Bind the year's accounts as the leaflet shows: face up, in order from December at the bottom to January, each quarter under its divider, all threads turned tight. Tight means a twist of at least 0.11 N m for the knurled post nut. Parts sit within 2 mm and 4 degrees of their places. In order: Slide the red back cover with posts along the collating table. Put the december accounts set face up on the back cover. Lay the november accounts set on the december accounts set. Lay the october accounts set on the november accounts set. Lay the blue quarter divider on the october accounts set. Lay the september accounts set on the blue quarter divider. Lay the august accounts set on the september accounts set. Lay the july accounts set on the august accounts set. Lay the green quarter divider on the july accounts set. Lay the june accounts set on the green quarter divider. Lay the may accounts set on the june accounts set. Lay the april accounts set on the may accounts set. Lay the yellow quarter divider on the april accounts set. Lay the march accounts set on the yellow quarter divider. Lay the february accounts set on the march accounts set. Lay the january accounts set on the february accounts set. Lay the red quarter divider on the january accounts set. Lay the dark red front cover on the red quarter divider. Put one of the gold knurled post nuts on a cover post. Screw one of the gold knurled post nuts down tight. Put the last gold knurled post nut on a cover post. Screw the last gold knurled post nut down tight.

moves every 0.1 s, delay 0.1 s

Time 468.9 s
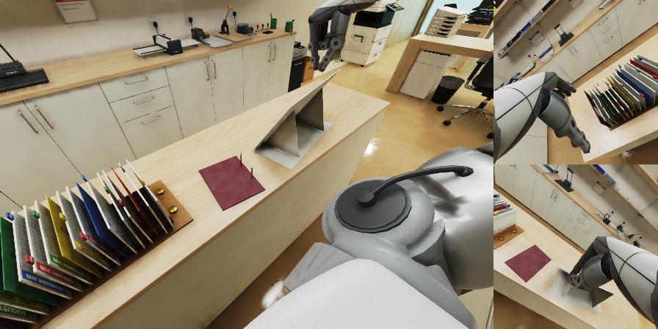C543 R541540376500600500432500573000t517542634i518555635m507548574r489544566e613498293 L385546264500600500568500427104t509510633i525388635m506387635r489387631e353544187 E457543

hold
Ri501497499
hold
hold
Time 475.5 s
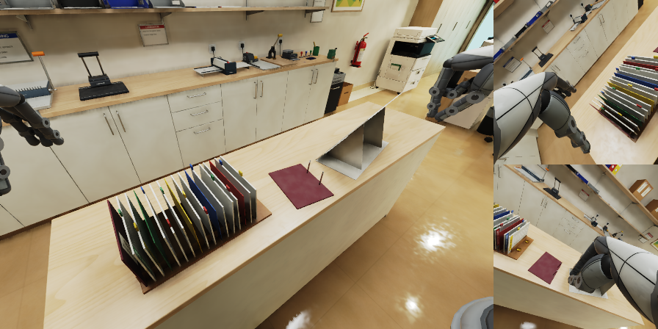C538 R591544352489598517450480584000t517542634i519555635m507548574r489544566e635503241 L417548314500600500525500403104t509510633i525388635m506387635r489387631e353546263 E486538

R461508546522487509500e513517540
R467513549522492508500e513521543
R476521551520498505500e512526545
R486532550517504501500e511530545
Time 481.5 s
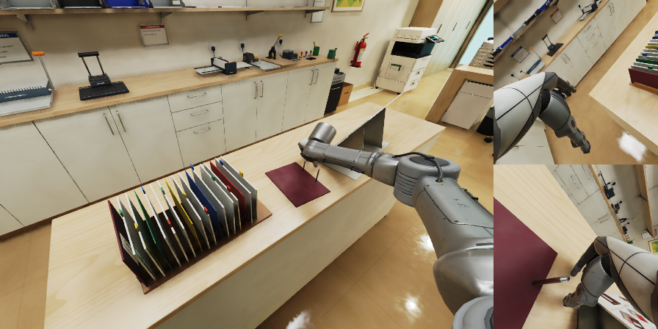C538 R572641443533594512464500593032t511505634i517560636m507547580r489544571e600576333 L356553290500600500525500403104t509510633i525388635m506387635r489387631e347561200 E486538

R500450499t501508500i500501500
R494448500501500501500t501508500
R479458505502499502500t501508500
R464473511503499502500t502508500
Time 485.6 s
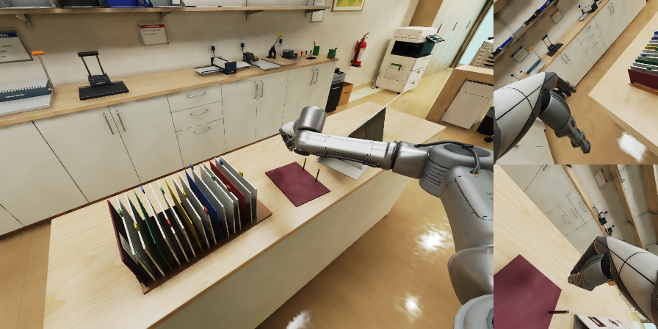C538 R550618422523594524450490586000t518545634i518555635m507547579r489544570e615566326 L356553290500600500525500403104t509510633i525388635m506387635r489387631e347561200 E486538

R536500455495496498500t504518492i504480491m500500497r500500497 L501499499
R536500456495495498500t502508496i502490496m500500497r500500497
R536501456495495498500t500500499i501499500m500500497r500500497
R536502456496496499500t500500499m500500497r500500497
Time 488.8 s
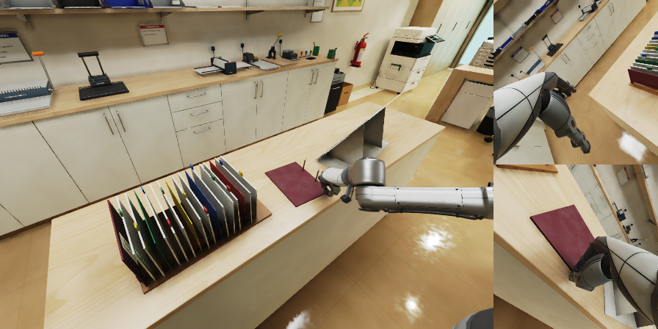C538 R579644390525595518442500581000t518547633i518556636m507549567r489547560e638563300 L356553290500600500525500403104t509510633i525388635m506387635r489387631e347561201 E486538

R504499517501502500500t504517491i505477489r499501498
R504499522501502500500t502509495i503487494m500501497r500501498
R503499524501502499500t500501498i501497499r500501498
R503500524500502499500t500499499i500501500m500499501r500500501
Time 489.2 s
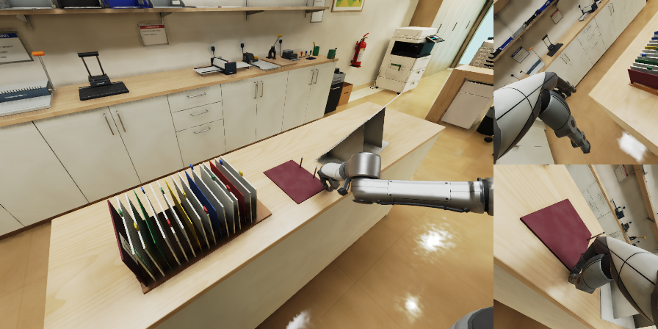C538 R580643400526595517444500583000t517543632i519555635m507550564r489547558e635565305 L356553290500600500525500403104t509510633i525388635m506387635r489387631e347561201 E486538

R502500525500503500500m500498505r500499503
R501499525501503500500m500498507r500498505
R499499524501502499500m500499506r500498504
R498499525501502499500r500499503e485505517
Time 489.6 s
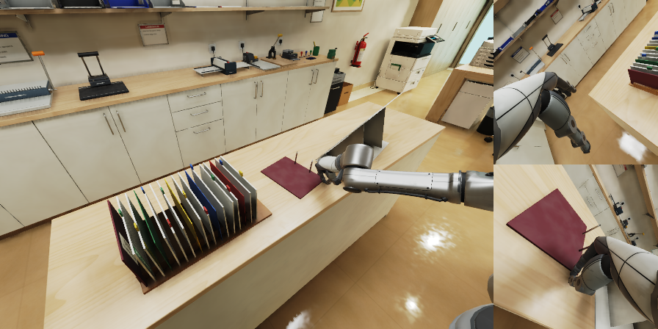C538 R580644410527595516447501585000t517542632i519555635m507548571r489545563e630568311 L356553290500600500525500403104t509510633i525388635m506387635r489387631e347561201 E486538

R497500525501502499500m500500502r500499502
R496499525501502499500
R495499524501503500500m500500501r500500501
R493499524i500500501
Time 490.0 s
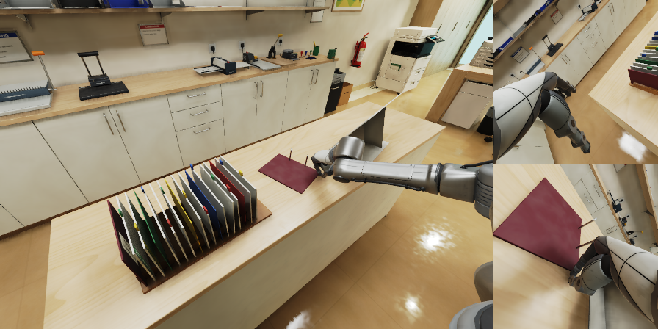C538 R578643421528595516450500587000t517541632i519555635m507548573r489545565e623570318 L356553290500600500525500403104t509510633i525388635m506387635r489387631e347561201 E486538

R492500524501502500500
R492500524501502499500i500499500
R491499523501503499500t502510497i502491496m500500501r500500501
R489499522t500502500i501500500m500500497r500501498
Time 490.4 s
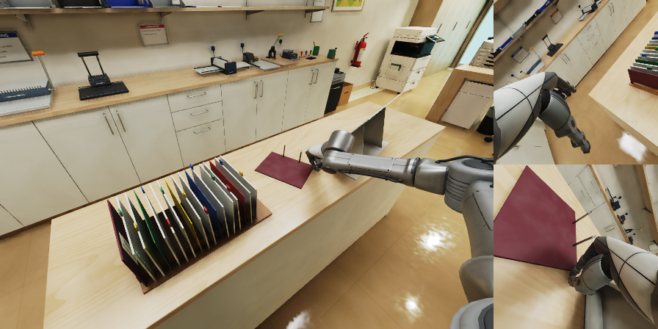C538 R575643430529594515452500588000t517542632i519553635m507548573r489545565e614573325 L356553290500600500525500403104t509510633i525388635m506387635r489387631e347561201 E486538

R488499521501502499500i500501501m500500498r500500498
R488500520501502499500m500500499r500500499
R489500518501502499500m500500502r500499501
R490499515501502500500
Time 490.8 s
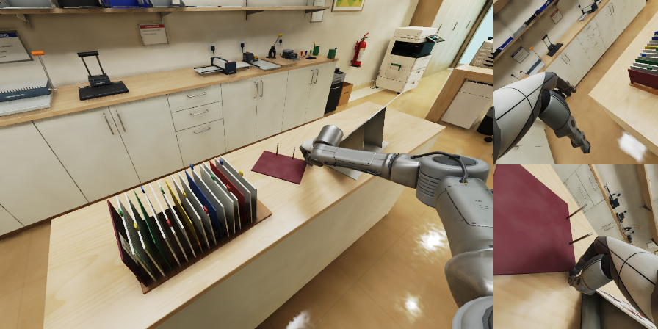C538 R570644439531594515455501589000t517541633i519553635m507548572r489545564e605575331 L356553290500600500525500403104t509510633i525388635m506387635r489387631e347561200 E486538

R492499511
R495499507r500500501
R498498503
R503496500e498495503
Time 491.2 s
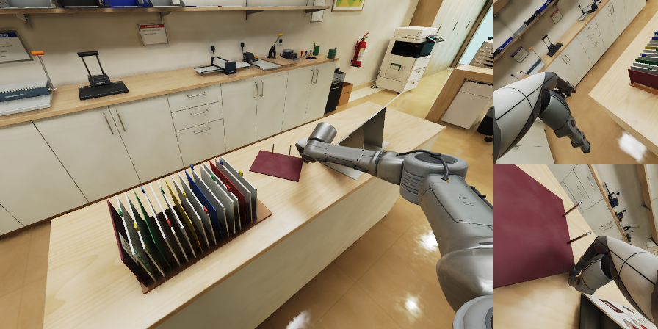C538 R568643442530594515456500590000t517541633i519554635m507548573r489544565e600576333 L356553290500600500525500403104t509510633i525388635m506387635r489387631e347561200 E486538

R507490499
R506476499
R502462499500501500500
R499452500
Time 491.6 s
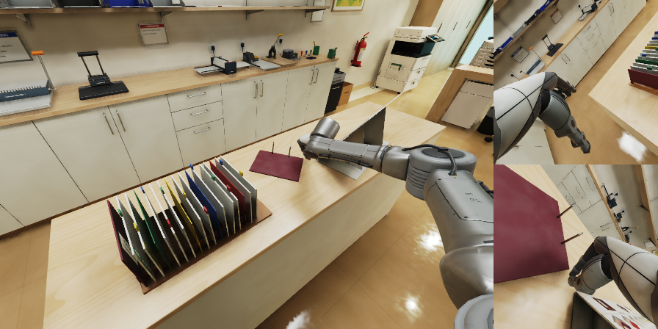C538 R569635442531594515456500590000t517541633i519554635m507548573r489544565e603570333 L356553290500600500525500403104t509510633i525388635m506387635r489387631e347561200 E486538

R493449502501500501500
R479460508502500502500t501503499
R465475514503501502500
R454489519504501503500i500499500
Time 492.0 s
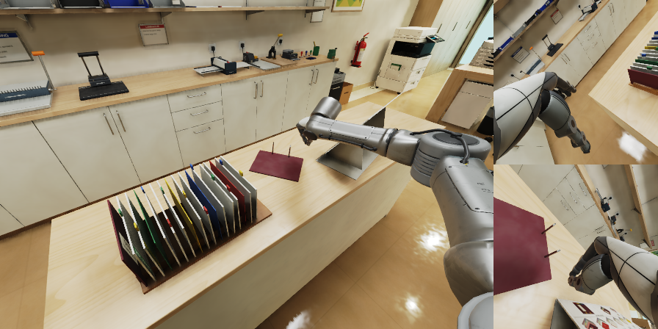C538 R561618446529594517457496590000t517541633i519554635m507548573r489544565e599564336 L356553290500600500525500403104t509510633i525388635m506387635r489387631e347561201 E486538

R451497521505501503500
R450501521505501503500e454508516
R451501520505501503500
R451500520506501503500
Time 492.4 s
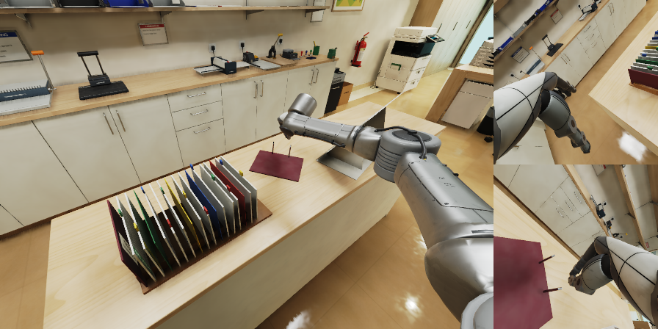C538 R541618455525594522459489590000t517541633i519555636m507548573r489544565e582567343 L356553290500600500525500403104t509510633i525388635m506387635r489387631e347561200 E486538

R452501519505501503500
R456502518504501502500
R462501516503500501500t501503500
R474500511
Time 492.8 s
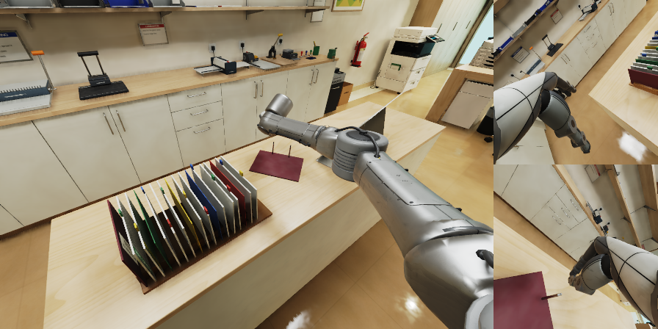C538 R522619463522594526460484590000t517542633i519555636m507548573r489544565e558569346 L356553290500600500525500403104t509510633i525388635m506387635r489387631e347561200 E486538

R486499505502500500500i500498499
R495499501
hold
hold
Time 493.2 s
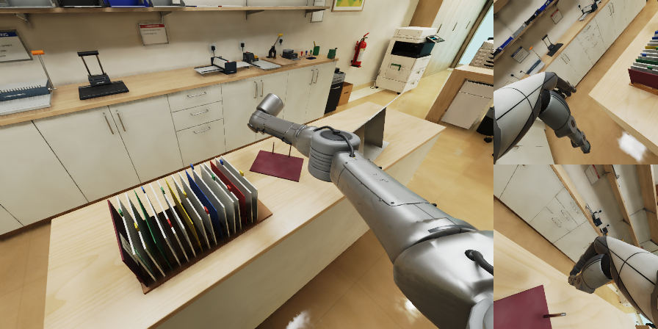C538 R518619465522594527460483590000t517542633i519556635m507548573r489544565e549569346 L357553290500600500525500403104t509510633i525388635m506387635r489387631e347561200 E486538

hold
hold
hold
Ri500497499
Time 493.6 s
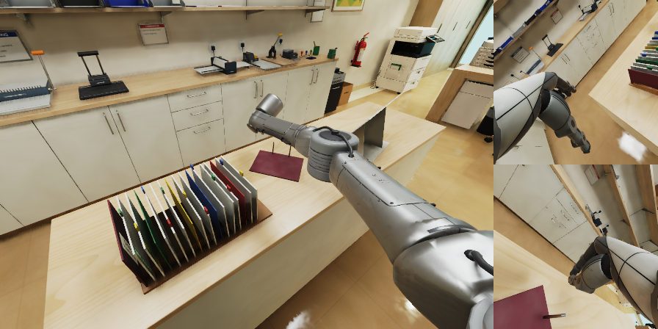C538 R518619465522594528460483590000t517542633i518556635m507548573r489544565e549569346 L356553290500600500525500403104t509510633i525388635m506387635r489387631e347561200 E486538

hold
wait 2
R498499492
R495499485499499501500
R490499476498495503500
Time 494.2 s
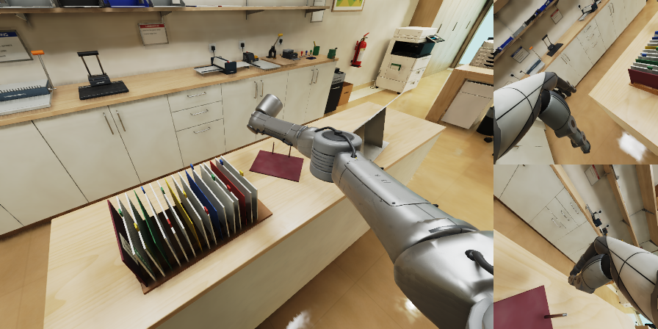C538 R517619463522594527460483590000t517542633i518556635m507548573r489544565e555570346 L357553290500600500525500403104t509510633i525388635m506387635r489387631e347561200 E486538

R485498469497491505500e536500500
R482499464495488506500e536498496
R481498463494485507500
R481499463493484508500
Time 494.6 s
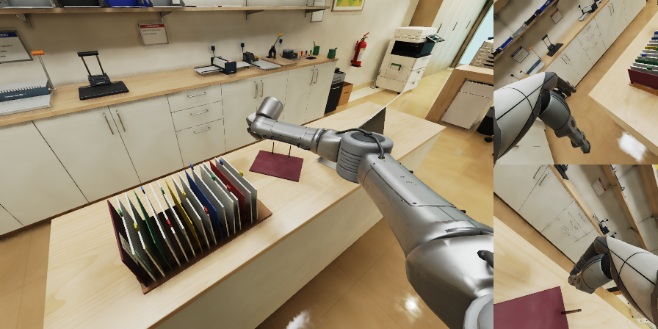C538 R507619448509597525445484582000t517542633i518556635m507548573r489544565e570570345 L356553290500600500525500403104t509510633i525388635m506387635r489387631e347561200 E486538

R481500463493484509500
R482507465493484509500
R484516470493484509500
R491528481493485508500t500503499
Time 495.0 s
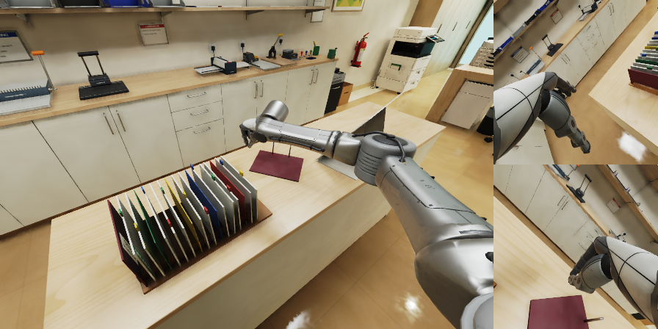C538 R500622435495598518431484571000t517542633i518556635m507548573r489544565e579572343 L356553290500600500525500403104t509510633i525388635m506387635r489387631e347561200 E486538

R498537492494487507500
R501542498496492504500
R502541499499496502500e486518499
R505530497
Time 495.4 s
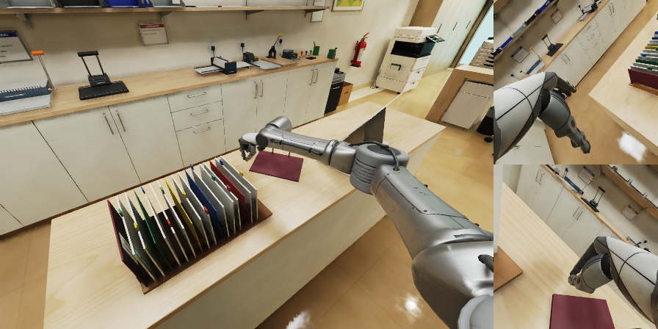C538 R499641433487599511423483562000t517543633i518556635m507548573r489544565e576578342 L356553290500600500525500403104t509510633i525388635m506387635r489387631e347561200 E486538

R510517495
R511506493500500500500
R510501491
R512500488500499500500
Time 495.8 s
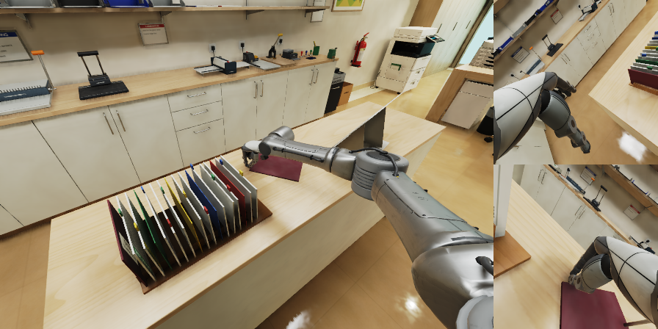C538 R502643431487598511423483562000t518544633i518556636m507548573r489544565e579580341 L356553290500600500525500403104t509510633i525388635m506387635r489387631e347561200 E486538

R514500485500498500500
R517500482500497500500t500501500
R519500480499496500500
R521500481
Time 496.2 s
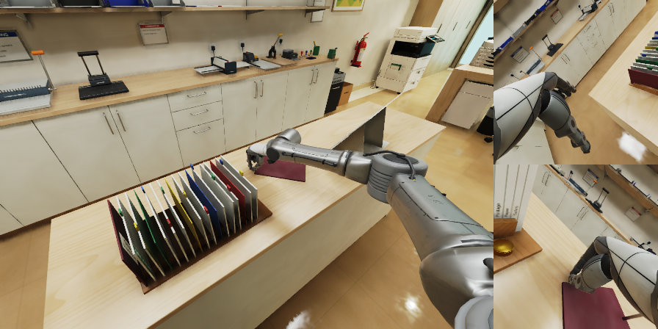C538 R508643425487599511421483559000t518544633i518556636m507548573r489544565e589580338 L356553290500600500525500403104t509510633i525388635m506387635r489387631e347561200 E486538

R520500482499497501500
R517500485500497501500
R513500489
R509500492499499500500
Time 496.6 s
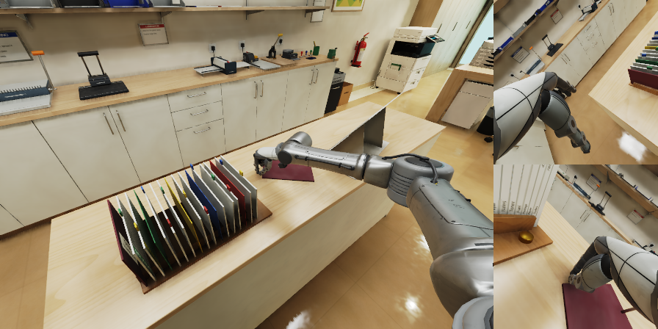C538 R515643419486598511419482556000t518544633i518556636m507548573r489544565e597580334 L356553290500600500525500403104t509510633i525388635m506387635r489387631e347561201 E486538

R506499495499499500500
R500497497
R495491499t500500499
R495476500t500501499
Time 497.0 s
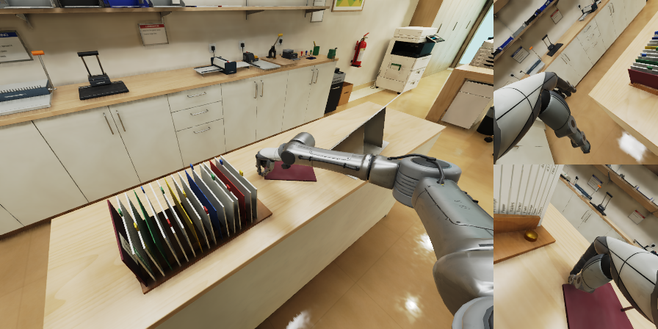C538 R514641418486598509419483555000t517542633i518556635m507548573r489544565e598579334 L356553290500600500525500403104t509510633i525388635m506387635r489387631e347561200 E486538

R498461500e503478504
R501450501501503499500
R503448506503507497500
R506460520505513495500
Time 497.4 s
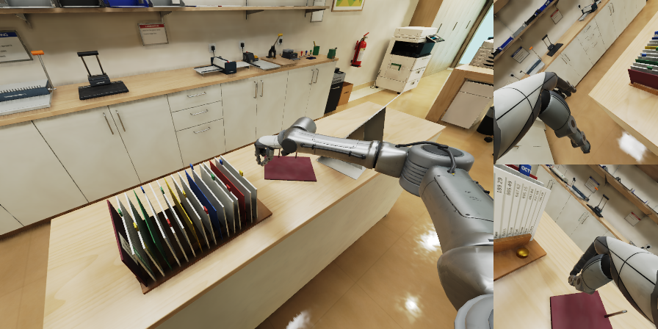C538 R515624419488599512421483559000t517542633i518555635m507548573r489544565e601569335 L356553290500600500525500403104t509510633i525388635m506387635r489387631e347561201 E486538

R509476534507518493500
R511490544508520493500
R511498547509521492500
R512501547510521492500
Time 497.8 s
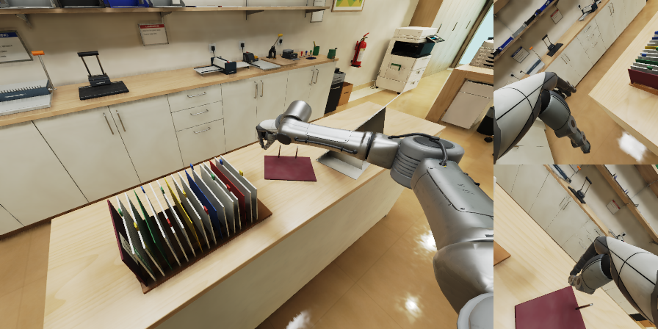C538 R519618436503597523438484577000t517542633i518555635m507548573r489544565e592569339 L356553290500600500525500403104t509510633i525388635m506387635r489387631e347561200 E486538

R512502546510521492500
R512502545508517493500
R510501541506512495500
R509501530504506497500
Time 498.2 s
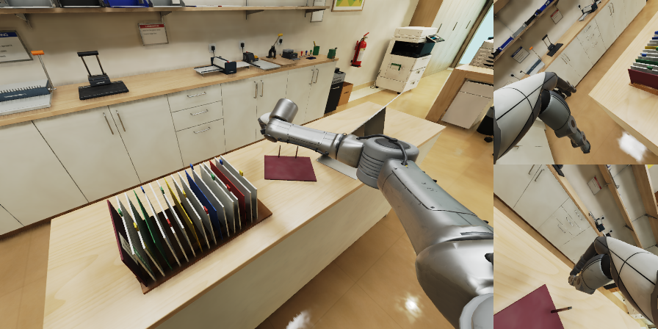C538 R524618455517594529456481588000t517542633i518555635m507548573r489544565e575572344 L356553290500600500525500403104t509510633i525388635m506387635r489387631e347561200 E486538

R506500517
R505500508t500503500
hold
R502500500
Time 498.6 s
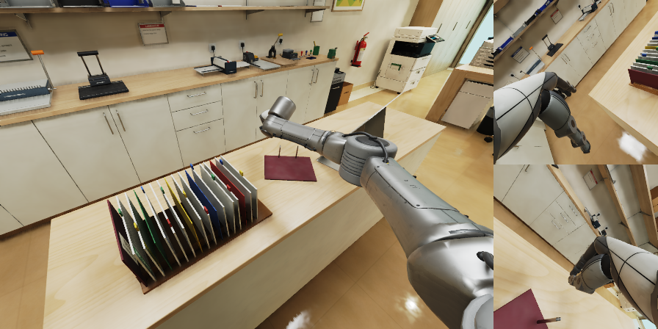C538 R526618461519593531457480588000t517543633i518556635m507548573r489544565e569572345 L356553290500600500525500403104t509510633i525388635m506387635r489387631e347561200 E486538

hold
hold
hold
hold
hold
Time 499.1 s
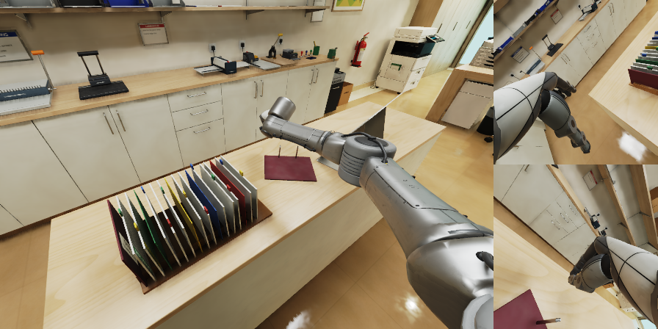C538 R526619461519593531457479588000t517543633i518556635m507548573r489544565e569572345 L356553290500600500525500403104t509510633i525388635m506387635r489387631e347561200 E486538

R501499499
R501499500
hold
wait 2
R502506498
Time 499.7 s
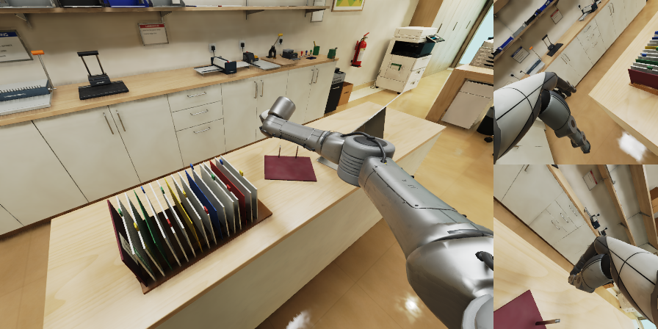C538 R526619461519593531457479588000t517543633i518556635m507548573r489544565e568572345 L356553290500600500525500403104t509510633i525388635m506387635r489387631e347561200 E486538

R502514497
R502527497
R502537497e488517497
R501544496
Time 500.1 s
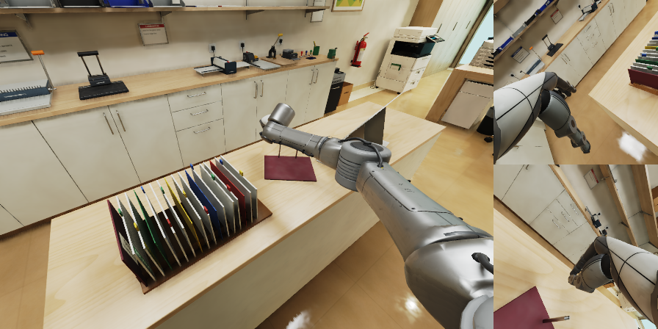C538 R526629461519593531457480588000t517543633i518556635m507548573r489544565e567578344 L356553290500600500525500403104t509510633i525388635m506387635r489387631e347561200 E486538

R501542497
R501533493t500502499
R501520489
R500508487501499500500
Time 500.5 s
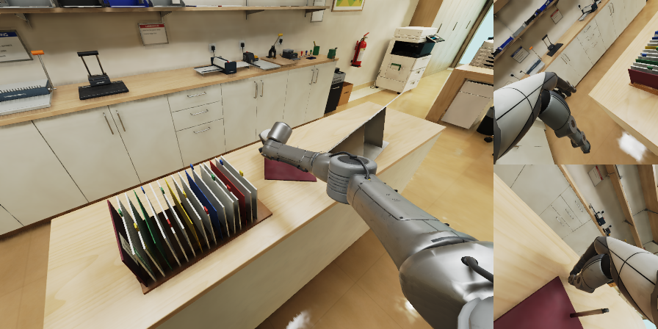C538 R526643458519593531457479588000t518544633i518556636m507548573r489544565e565585342 L356553290500600500525500403104t509510633i525388635m506387635r489387631e347561200 E486538

R498502488500498500500
R495502486499495501500t503516494i503482493m500500501
R492501483499493501500t506529485i507467482m500500499r500500499
R491501480499492501500t507533481i508463477m500500497r500501497
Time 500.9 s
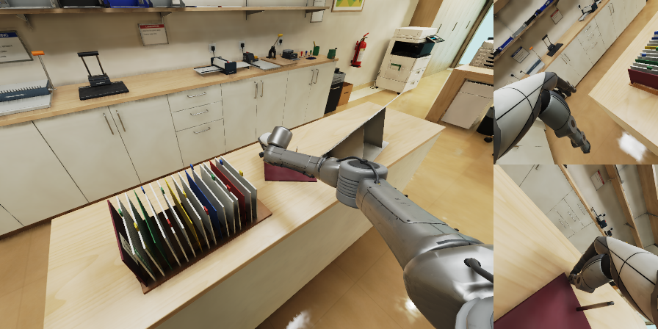C538 R524644453517593532452479585000t518546632i518555636m507548573r489544565e572587340 L356553290500600500525500403104t509510633i525388635m506387635r489387631e347561200 E486538

R491501477498491501500t505524487i506471484
R490500476498490501500t503515492i505479490m500500497r500501497
R491500475498490501500t502507496i503488495m500500497r500501497
R492500475498490501500t500498499i502497499m500500497e518494497
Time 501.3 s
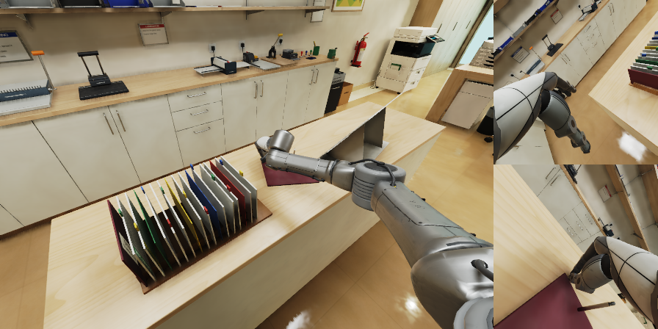C538 R519644444512594533441480578000t518546631i518556635m507548569r489546561e581587338 L356553290500600500525500403104t509510633i525388635m506387635r489387631e347561200 E486538

R493500475498490501500t499495500i500501501m500501498r500501498e518493496
R495500475498490501500t500503498i500492497m500500501r500500502e517493497
R496500475498490501500t504521491i504475487m500500503r500499503
R496500474498490501500t507535481i508462475
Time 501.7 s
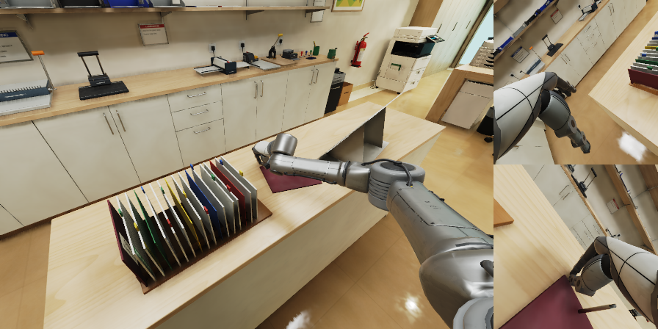C538 R516644434507594532431481570000t518544630i518554635m507548569r489546562e589584336 L356553290500600500525500403104t509510633i525388635m506387635r489387631e347561200 E486538

R497499474498490501500t508536481i509462475m500501500r500500499
R498499475498491501500i509461474
R499499478498492501500t507534481m500500498
R499499481498493500500r500501499
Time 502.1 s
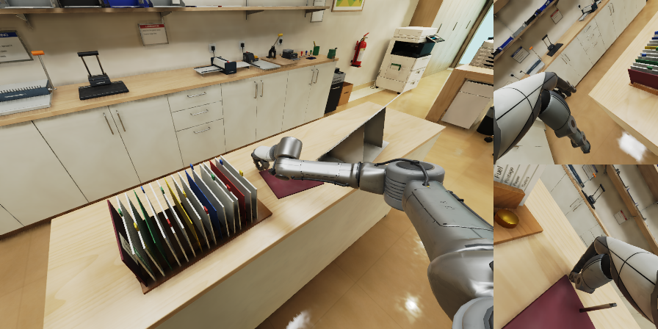C538 R514644424502595531422482560000t519548630i518556635m507549569r489546561e596582334 L356553290500600500525500403104t509510633i525388635m506387635r489387631e347561200 E486538

R501500485498494500500t507533481i509458473m500500499
R501500490499496500500t507533481
R501499494499498501500t506526486i508464479m500501498r500501498
R499496500t504518491i506471486m500501497
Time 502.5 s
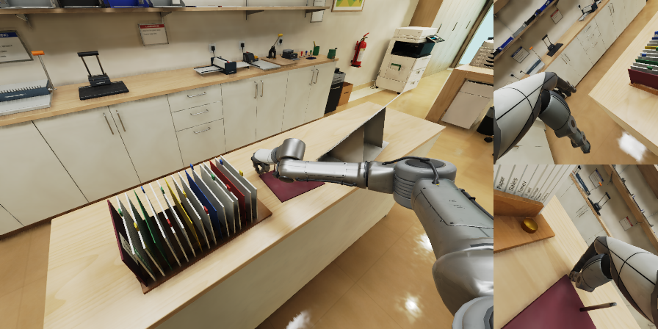C538 R514644420500595530419483556000t519549631i518557636m507549567r489547560e598579333 L356553290500600500525500403104t509510633i525388635m506387635r489387631e347561201 E486538

R497490504500499500500t502510494i504479491r500501498
R497474504t501503498i503489496m500501497r500501498
R500459501t499495501i501498500m500501499
R501444499500499500500t499496500m500499503r500499502
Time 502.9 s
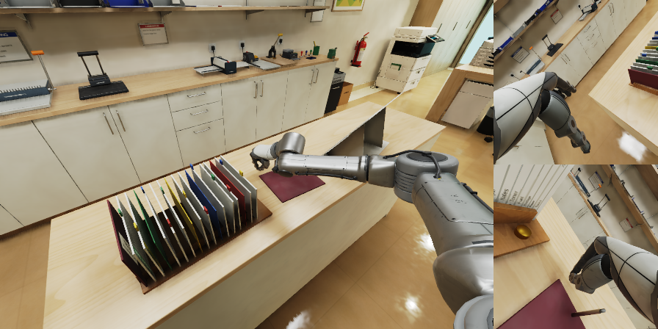C538 R513634421500595530418483555000t518545631i519557636m507550564r489547558e599573335 L356553290500600500525500403104t509510633i525388635m506387635r489387631e347561200 E486538

R501437499499498500500m500498506r500498504e504454505
R501434500498492499500t501506497i501492497m500498507r500498506
R501436499496486497500t502511496i502488495m500499503r500499502
R499438495495481496500t503516493i503484492m500500499r500501499
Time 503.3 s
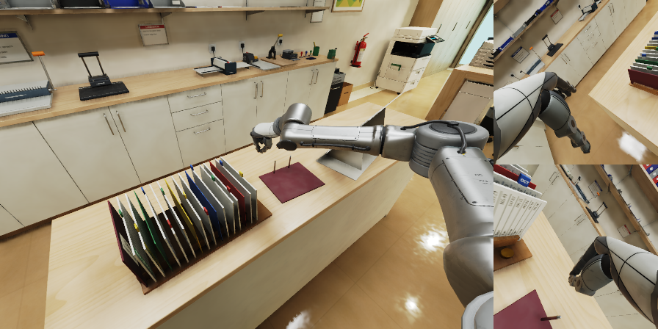C538 R513610421498596528413485546000t517542631i519552635m507548571r489545563e600553337 L356554290500600500525500403104t509510633i525388635m506387635r489387631e347562200 E486538

R494439490494477496500t502508497i501494498m500500497r500501497
R487445479494475497500t500499500i501503501m500500497
R479453469494474497500i501503501m500500499r500500501
R474467460494474496500m500500502r500499503
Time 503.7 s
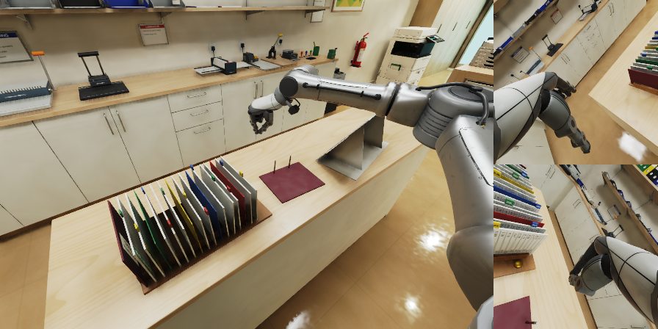C538 R507586411495598519401493511000t517542631i519556636m507548568r489546561e596541338 L356554290500600500525500403104t509510633i525388635m506387635r489387631e347561200 E486538

R469480454493474496500t501506498i501493498m500500504r500499504
R467492451493474496500t504522491i504476488m500500504
R467499452493474496500t508535480i508463475m500500501r501500500
R467502451494474496500t506528485i507471481m500500497r500501497e470502511
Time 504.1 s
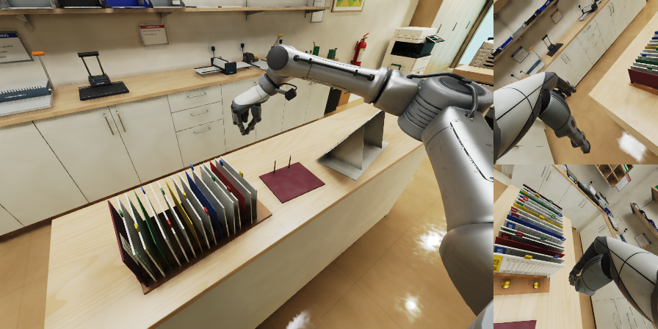C538 R495583394495599511402498479000t518545630i518554635m507548572r489545564e588540341 L356554290500600500525500403104t509510633i525388635m506387635r489387631e347561200 E486538

R467503450494475496500t504519490i506479488e467500511
R466502449494476496500t502509495i504487494m500500497r500501497e466502510
R466502449494479497500t500500499i502495499m500501497r500501497e467503509
R468503452496485498500t499493501i499503501m500501497
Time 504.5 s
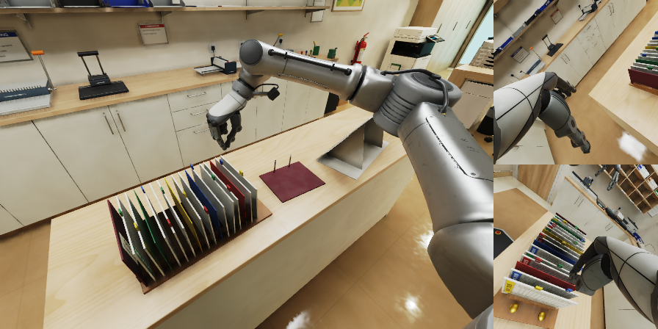C538 R481583373499600502414500448000t518546629i524555635m507548567r489547560e576539345 L356553290500600500525500403104t509510633i525388635m506387635r489387631e347561200 E486538

R473503458498491499500m500501500r500500501
R482501471m500499504r500499503
R491500482499499500500t503514496i503484494m500499505r500498505
R496500491t506530487i506468482r500499503
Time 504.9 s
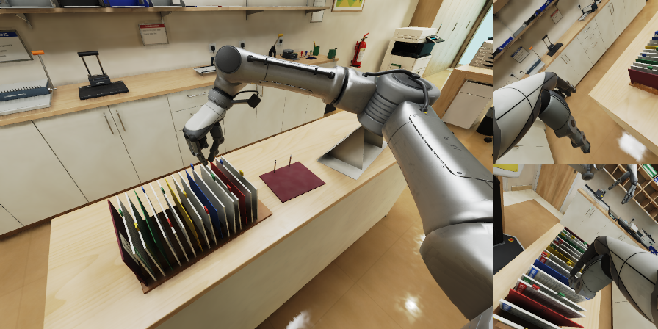C538 R472584360500600501419501441000t518545629i524553635m507548571r489545563e572539346 L357553290500600500525500403104t509510633i525388635m506387635r489387631e347561201 E486538

R499500496t508535481i505464475m499500500r499500500
Rt505525486i502472482m500500497r500501497
R501499499t504517491i505478489
Rt502509495i504486494m500501497r500501497
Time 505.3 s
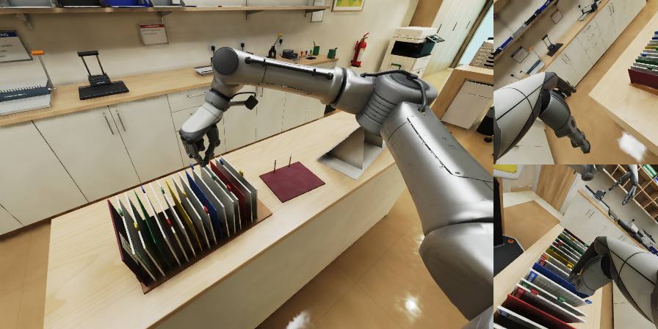C538 R472584360500600500419500441000t518547629i518555635m507548568r489546561e571539346 L356553290500600500525500403104t509510633i525388635m506387635r489387631e347561200 E486538

Rt500500499i502495499m500501497
Rt499493501i498504501m500501497r500501498
Ri494505502m500500501r500500501
Ri498503501m500499504r500499503
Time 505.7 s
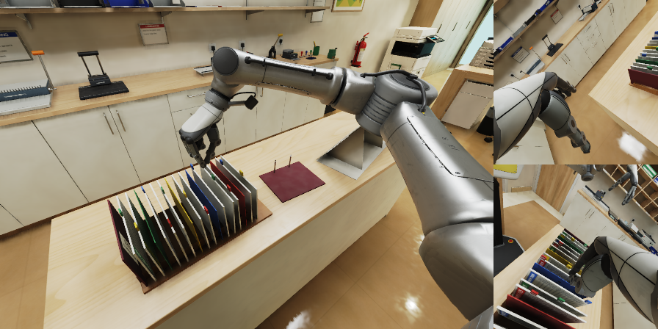C538 R472584360500600500419500441000t517541630i520558636m507549566r489547559e571539346 L356553290500600500525500403104t509510633i525388635m506387635r489387631e347561201 E486538

Rt501509498i501488496m500499506r500498505
Rt505526490i505471485m500499504
Rt508536481i508463474m500500501r500500501
Rt506528485i507470481m500500497r500501497
